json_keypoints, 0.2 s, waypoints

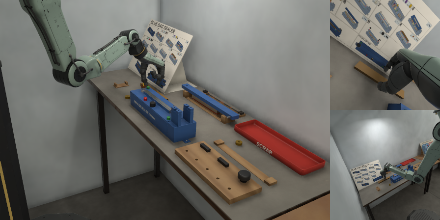R 626 180 53, 0 0 -100, 100 -7 0, 25, tips 20 25 148, 20 87 150, 8 52 90, -13 49 79. Base. Camera -225 -1154 671, 51 74 -43, 83 -56 2
{"arm": {"points": [626.1, 180.0, 172.8, 603.3, 181.8, 52.9, 648.5, 178.5, 52.8], "thumb": [19.7, 25.1, 148.3], "index": [19.9, 87.1, 149.8], "middle": [8.2, 52.1, 90.0], "ring": [-13.3, 48.9, 79.4]}, "base": [0.0, 0.0, 0.000]}

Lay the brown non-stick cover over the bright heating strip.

{"arm": {"points": [626.3, 180.3, 173.1, 603.4, 182.2, 53.2, 648.6, 178.6, 53.1], "thumb": [19.8, 25.0, 148.3], "index": [19.8, 87.3, 149.6], "middle": [8.1, 52.1, 90.1], "ring": [-13.3, 49.1, 79.5]}}
